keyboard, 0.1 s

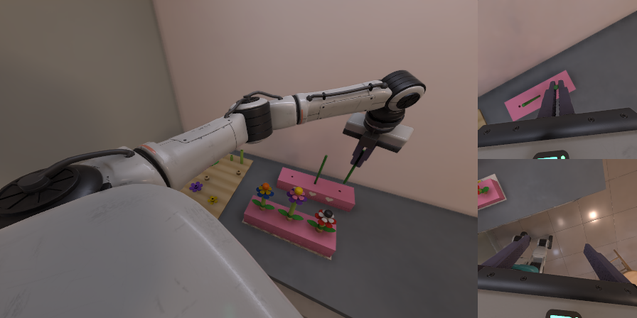R 384 213 -91, 0 100 0, 63 0 -78, 128. L 384 353 413, 24 94 25, 71 1 -71, 7. Base. Head 51 40. Camera 553, 0 64 77, 100 0 0

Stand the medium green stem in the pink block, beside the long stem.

L> d1 f5 w1 x7
